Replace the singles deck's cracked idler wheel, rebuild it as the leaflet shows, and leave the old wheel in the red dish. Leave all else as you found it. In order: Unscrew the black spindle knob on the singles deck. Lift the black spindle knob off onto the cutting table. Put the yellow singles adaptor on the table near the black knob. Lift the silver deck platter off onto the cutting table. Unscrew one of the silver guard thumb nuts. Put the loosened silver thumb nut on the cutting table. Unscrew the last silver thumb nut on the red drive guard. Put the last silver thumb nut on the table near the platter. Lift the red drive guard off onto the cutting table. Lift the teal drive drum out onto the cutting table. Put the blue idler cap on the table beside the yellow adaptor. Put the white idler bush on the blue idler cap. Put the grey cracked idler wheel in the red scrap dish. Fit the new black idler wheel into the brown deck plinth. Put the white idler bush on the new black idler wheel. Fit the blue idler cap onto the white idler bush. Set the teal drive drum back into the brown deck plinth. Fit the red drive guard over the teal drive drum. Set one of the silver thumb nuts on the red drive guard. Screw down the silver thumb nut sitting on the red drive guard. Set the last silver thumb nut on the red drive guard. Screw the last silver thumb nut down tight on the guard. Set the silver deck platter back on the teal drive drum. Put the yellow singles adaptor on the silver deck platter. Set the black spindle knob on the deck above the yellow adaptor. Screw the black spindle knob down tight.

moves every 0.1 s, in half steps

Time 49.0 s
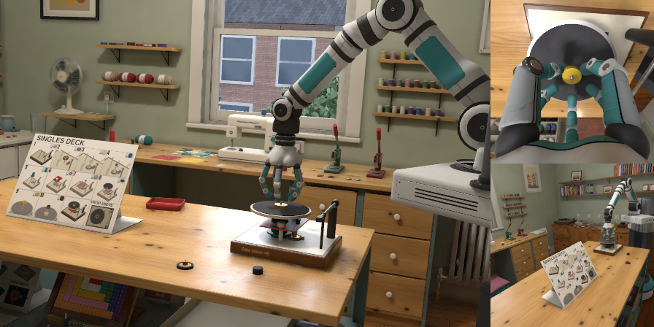C510 R535596647500600500530500405052t500466646i532490646m520527647r480527647l468490646e599465607

R502528501
R503522499
R503514499
R503506499
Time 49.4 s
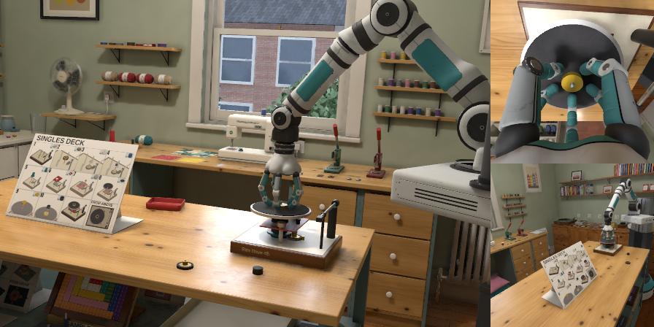C510 R535602647500600500530500405052t500466646i532490646m520527647r480527647l468490646e596467608

hold
hold
Rt500502500i497501500m498498500r502497500l503501500
Rt500506500i494502500m496495500r504494500l506502500
Rt500509500i491503500m494492500r506492500l509503500
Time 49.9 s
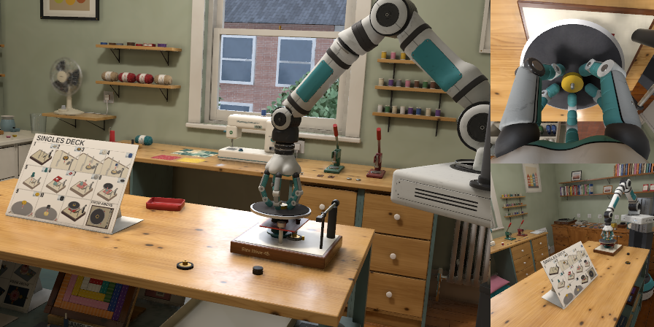C510 R535602647500600500530500405045t500469646i528491646m518525647r482524647l471491646e596468608

Rt500508500i494502500m496494500r503497500l507502500
Rt500503499i495502498m497495498r503495498l505502498
Rt500505497i491503495m494492495r506491495l510503495
Rt500508496i486505493m491488493r509487493l515505493
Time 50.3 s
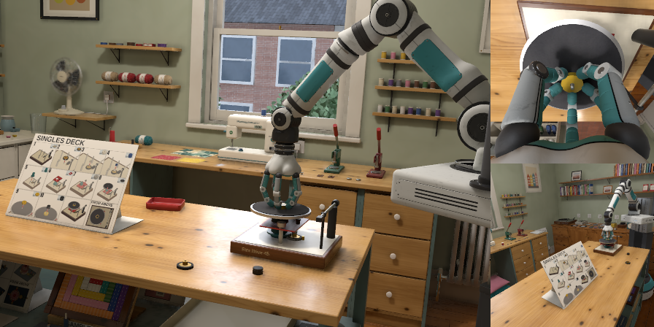C510 R535602647500600500530500405034t500475645i523492645m515520646r486520645l476492646e596468608

hold
Rr508489494
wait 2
R503486499
R503470499
